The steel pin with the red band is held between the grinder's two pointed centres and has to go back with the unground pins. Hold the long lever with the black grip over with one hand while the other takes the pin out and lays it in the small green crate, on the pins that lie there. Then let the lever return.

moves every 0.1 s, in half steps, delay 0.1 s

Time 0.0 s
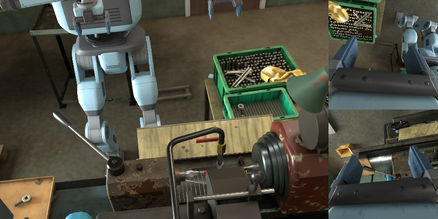C545 R421670518500600500600500507094e322632510 L543680549500600500400500493094e575637644

hold
R497504493500508500500 L499506486497506501500
R491510480500520500495 L499516464491514499492
R484518465500536500500 L496530434486524496500
R479526450500552500497 L493542407482534496494
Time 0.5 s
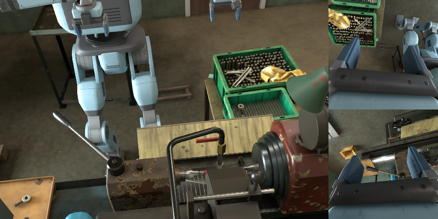C545 R420672515500600500600500497089e321632510 L542682544501600495400501500086e577640641

R476530443500558500500 L494546395480538495500
R477530446500556500500 L496544399478536494500
R476526450500554500497e479502504 L496544404479534492495e502654408
R476526450500556500500e481500505 L493544400477536488500e489626411
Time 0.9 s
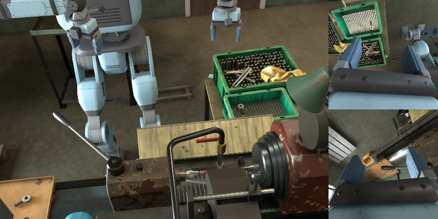C545 R415678503500600500589500455083e315634511 L541692522501598481404506527075e584669620

R472528446500560500497e482504503 L489542391475540487494e479604415
R470532442500562500500 L489548388476540485500
R473532441500562500496 L492548387475538483495
R474532442500562500500 L493548388475538480500
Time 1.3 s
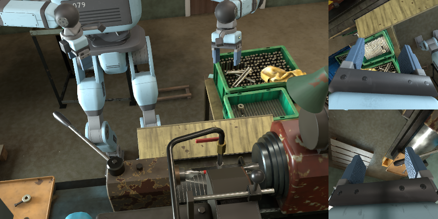C545 R410684493500600500565500424080e311635511 L540701502502594466415520548069e580693602

R473530444498562499497 L494546391476538478494
R473530444497562501500 L492546390476536478500
R473530441499562502497e496504500 L492544390475536475495
R474530442500562500500e498504499 L493546388476534474500
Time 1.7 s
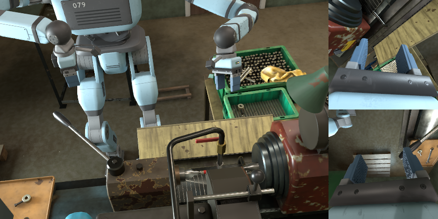C545 R403692479500600500516500401070e309638511 L538713474504585447439544566053e573705588

R474530442500562500496e496508500 L495546389474534473494
R473532444500562500500 L494544391476532471500
R473530444498562499497 L493544393477530469495
R473530444497560501500 L491544392477530469500
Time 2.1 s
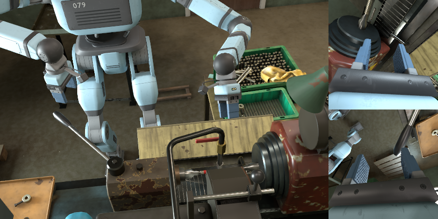C545 R398698466500600501468501405063e309640510 L537723450505574433468565569042e564713575

R476528448500556500500 L493540400478526470500
R483522462500542500500 L497528428484518476500
R490512478500524500500 L498518457489510484500
R495502492499510502500 L501504479
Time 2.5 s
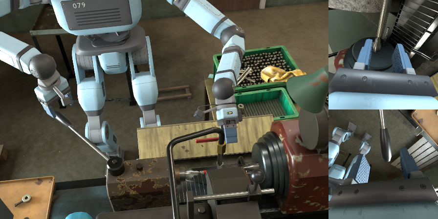C545 R393704455500600501436500423063e310643509 L536731431506563423493577563042e556717564

L500498496497502498497
R500500500498500499500 L502498501500500500497
L502502501500500500500
hold
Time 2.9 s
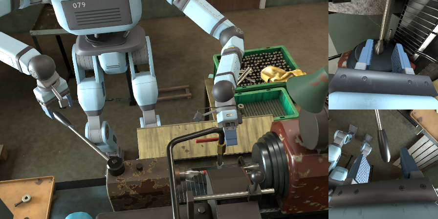C545 R393704455500600500433500425063e310644509 L536731430506562422495579562039e554717563

hold
hold
R497514505500500500496 L485510486
R490532508500500500492 L468522469500500500495
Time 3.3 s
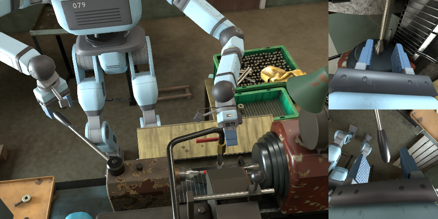C545 R393704455500600500434500425063e310644509 L536732430506562421496579561039e554717563

R489548507 L454532453
R490552505500500500496e491516499 L452536445
R492550505e498518496 L465534453
R498544503e500518496 L482528464
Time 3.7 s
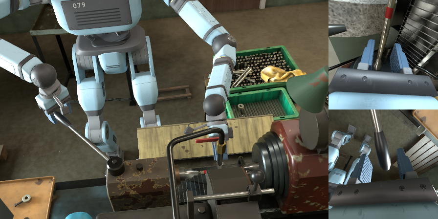C545 R391713457500600500434500425052e308647509 L527738420506562422496579562034e545719554

R501538503 L495522469
R502530501 L501520472
R500516500 L500514484
hold
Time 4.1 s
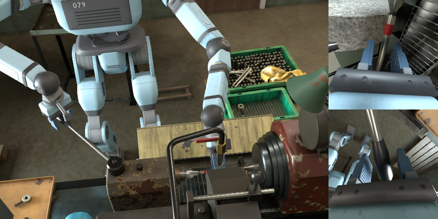C545 R390722457500600500434500425052e308651508 L525744412506562421495579561034e538720548

R500500500
R500500500500500500460 L499498502500500500466
R500500500500500500460 L500500500
R500500500500500500460
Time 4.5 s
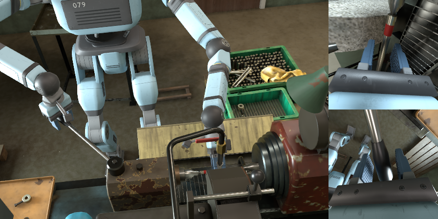C545 R390722457500600500434500425035e308651508 L525744412506562421496579561027e538720547

R500500500500500500473
hold
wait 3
R492500490500494500500
R482500480500488500500
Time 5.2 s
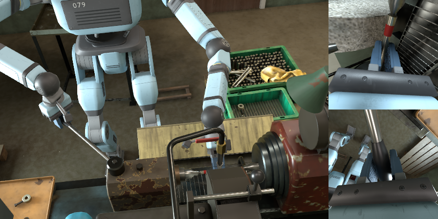C545 R390723457500600500434500425027e308651508 L525744412506562421496579561011e538720547

R473500467500482500500
R468500457500478500500
R466500449500476500500
R466500444500476500500
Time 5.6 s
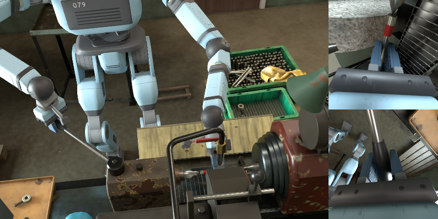C545 R386723451500600500444500417027e307653508 L525744412506562421496579561011e538720547

R469500444500476500500
R474500447497478501500
R479500454497482501500
R485500463497488501500
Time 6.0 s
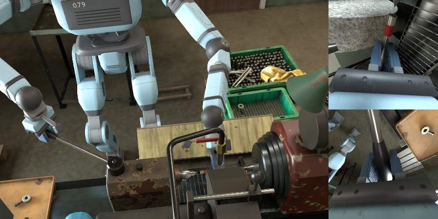C545 R379723440500600501459501409027e308656507 L525744412506562421496579561011e538720547

R491500476497494501500
hold
hold
hold
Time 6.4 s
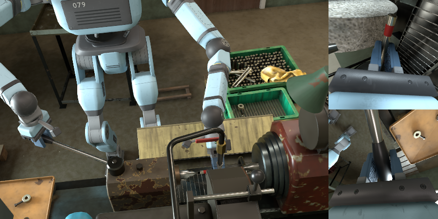C545 R378723436501600501465501406027e309657507 L525744412506562421496579561011e538720547

L497500498
L492500498
L489500498
L492500502
L495490516
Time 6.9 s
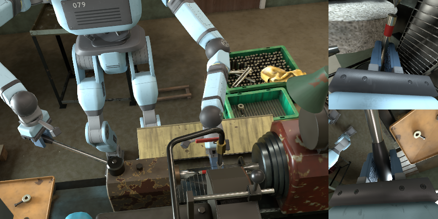C545 R378723436500600501465501406027e309658507 L523744412506562421496579561011e537720547

L497476531501496503500
L499462551505488508500
L506458567510480511500
L520472575513474513500
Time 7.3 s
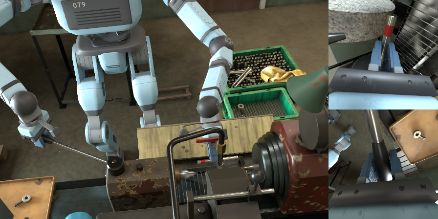C545 R378723436500600501465501406027e309657507 L523738421509564423489577563011e542721552

L535492577514470516500
L545506576514470516500
L552512576514470516500
L554516577516468517500
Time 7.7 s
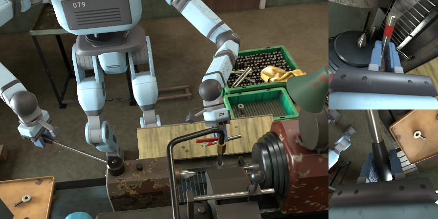C545 R378723436501600501465501406027e309658507 L531736439517572433466568565011e550722562

L554518577516468517500
L554518577514468516500
L554516577514468516500
L553516579515470518500
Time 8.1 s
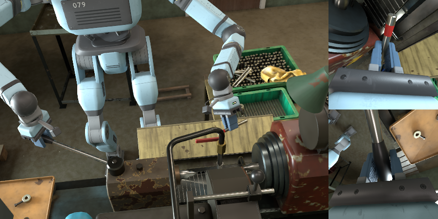C545 R378723436501600501465501406027e309658507 L542739456522581445443556560011e558722574

L553516579515470518500
L553518579514468516500
L553516579514468516500e534478556
L554516577516468517500e533474558
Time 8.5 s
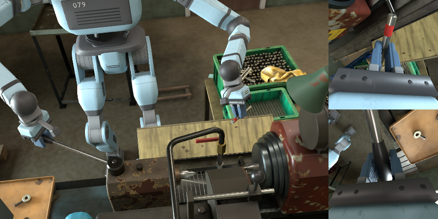C545 R378723436501600501465501406027e309658507 L553742474523588459424543549011e565720587

L553516579516468517500
L551516578516470517500
L551514578514470516500
L551514578514468516500
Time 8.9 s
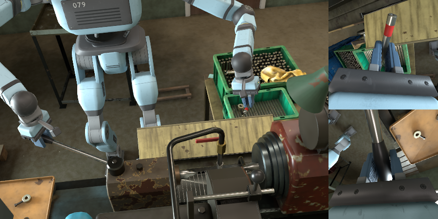C545 R378723436501600501465501406027e309658507 L564745491519594473410528533011e572714600

L550516580516468517500
L551516578516468517500
L551514578514470516500
L552520581514470516500
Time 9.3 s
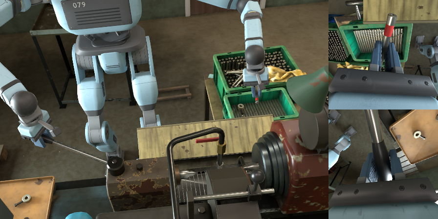C545 R378723436501600501465501406027e309658507 L574748507513598486402515515011e577705613

L550530580514470516500
L545548572512472514500
L541566563512478512500
L529584545507486507500
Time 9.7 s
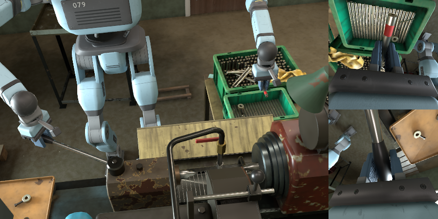C545 R378723436501600501465501406027e309658507 L585757526502600498400502492011e581692624

L516592528
L510578515
L505554508500500500500
L501526503
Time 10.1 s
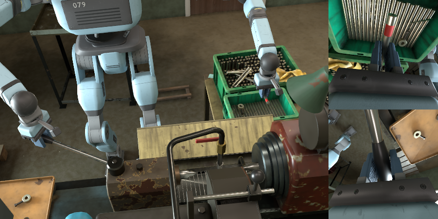C545 R378723436501600501465501406027e309658507 L589773532500600500401500488011e579699627

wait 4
L499500497
hold
hold
L501500498
hold
hold
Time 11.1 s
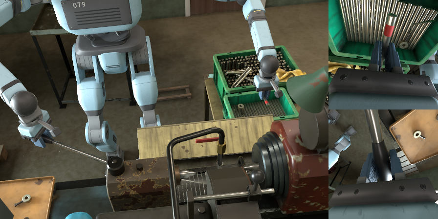C545 R378723436501600501465501406027e309658507 L589777532500600500401500488011e578701627

L501526491
L504554486
L505578489
L502590492
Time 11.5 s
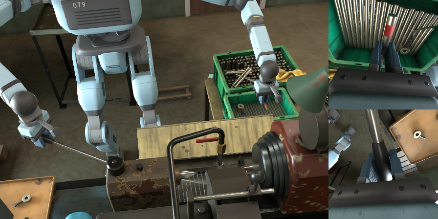C545 R378723436501600501465501406027e309658507 L590785531500600500401500488011e576707625

L500578496
L498554499
L500536500
L500526500
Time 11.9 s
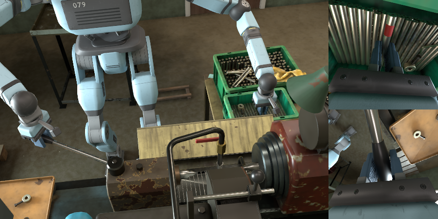C545 R378723436500600501465501406027e309657507 L590800530500600500401500488011e571718622

L501514498
hold
hold
hold
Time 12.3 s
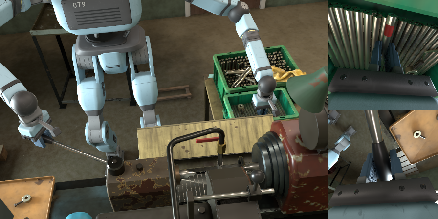C545 R378723436500600501465501406027e309658507 L590802530500600500401500488011e570721621

hold
hold
hold
hold
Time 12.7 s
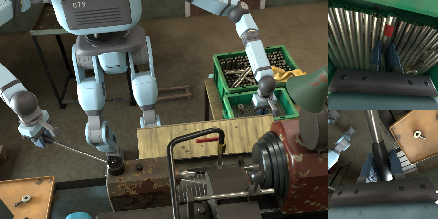C545 R378723436500600501465501406027e309658507 L590802530500600500401500488011e570721621

L498502499500500500517
hold
hold
hold
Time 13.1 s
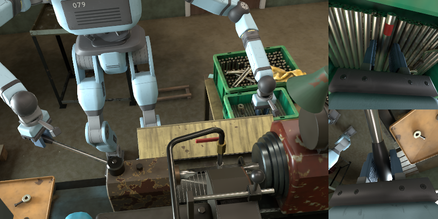C545 R378723436501600501465501406027e309658507 L590802530500600500401500488028e570721621

L501492498
L501474498
R501500498499502502500 L501450498500500500504
R505500510499506502500 L500428500
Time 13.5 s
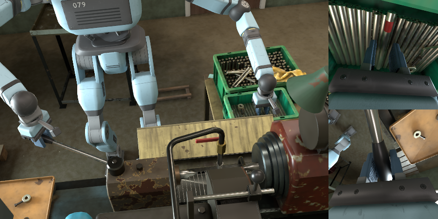C545 R378723436500600501465501406027e309658507 L590798530500600500401500488028e571719622

R511500521497512501500 L497412501500500500513
R516500531497516501500 L493400503
R521500539500518500500e492484505 L490396508502500501513
R525500543500520500500e495482504 L486398512
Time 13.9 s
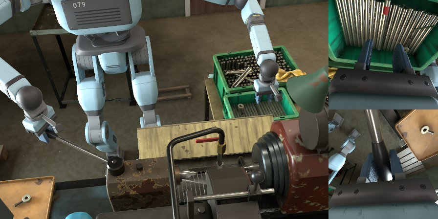C545 R381723443500600500455500411027e307656507 L589778531501600500401501488051e577706626

R529500545500524500500e498482503 L484412511502500501506
R531500545499524502500e504486500 L486436508
R531500542499522502500e507486500 L492462505
R531500538500520500500 L496484502e500494507
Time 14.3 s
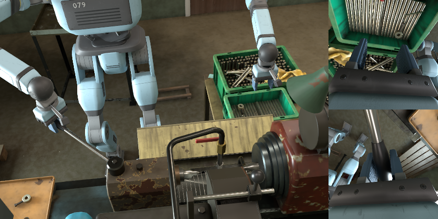C545 R388723453500600500439500421027e307652508 L586761533500600500401500488060e581690629

R527500533500518500500 Le501494503
R520500524500514500500
R512500514502508501533
hold
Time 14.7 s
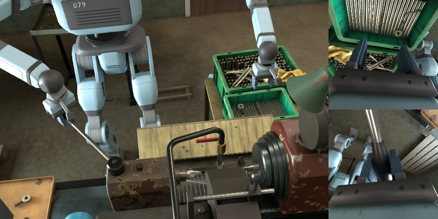C545 R394723460501600500429500430027e309650508 L586760533500600500401500488060e581689630

R497500501500500500500
hold
hold
hold
